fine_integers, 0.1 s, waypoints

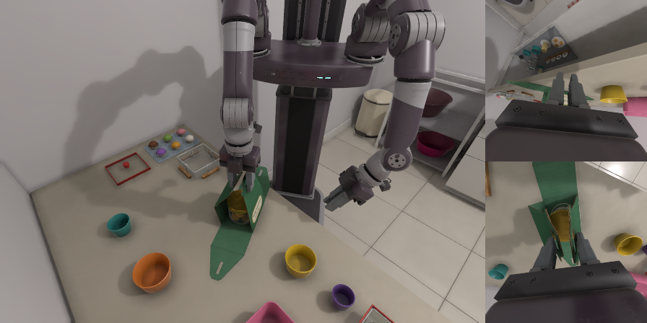R 525 -107 141, 0 0 -100, 7 100 0, 40. L 459 142 49, 14 -56 -81, 97 24 0, 14. Base. Camera 1015 53 666, -72 -23 -65, -27 96 -4
52505,-10721,14098,1102,31349,73,4043,45895,14228,4934,16061,20496,-5107,1361,0,0,0

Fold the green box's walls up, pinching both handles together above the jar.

52645,-11139,13903,1169,31322,203,4041,45844,14172,4998,16145,20424,-5151,1361,0,-4,-1
